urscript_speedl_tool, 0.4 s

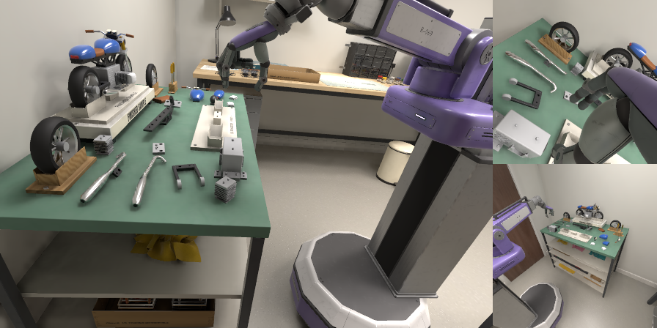R 3 120 602, 0 100 0, -100 0 -5, 59, tips 15 11 122, 24 85 123, 6 85 123, -8 31 79, -18 32 71. Base. Camera 1201, 5 48 88, 99 -11 0

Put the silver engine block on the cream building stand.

speedl(in_tool([0.011, -0.003, 0.007, 0.00, 0.00, 0.00]), a=5)
rq_move(92)
set_thumb([0.000, 0.000, 0.000])
set_index([0.000, 0.000, 0.000])
set_middle([0.000, 0.000, 0.000])
set_ring([0.000, 0.000, 0.000])
set_little([0.000, 0.000, 0.000])
set_base([0.000, 0.000, 0.000])
